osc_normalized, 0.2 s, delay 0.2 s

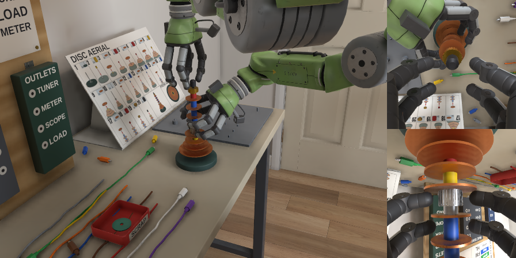R 598 -51 104, 31 80 -52, -93 36 0, 37, tips 18 -27 131, 18 27 131, -18 27 130, -18 -27 131. L 610 -63 229, 0 0 -100, -33 94 0, 40, tips 19 28 147, 18 -28 146, -18 -27 146, -18 28 146. Base. Camera -74 488 520, 69 -57 -44, -65 -76 -4

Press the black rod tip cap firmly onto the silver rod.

[-0.005, -0.013, 0.000, 0.000, 0.000, 0.000, 0.41, 0.000, 0.000, 0.000, 0.000, 0.000, 0.000, 0.000, 0.000, 0.000, 0.000, 0.000, 0.000, -0.031, 0.010, 0.154, 0.000, 0.000, 0.000, 0.32, 0.000, 0.012, -0.002, 0.000, -0.018, 0.001, 0.000, -0.020, 0.001, 0.000, 0.020, 0.001, 0.000, 0.000, 0.000]
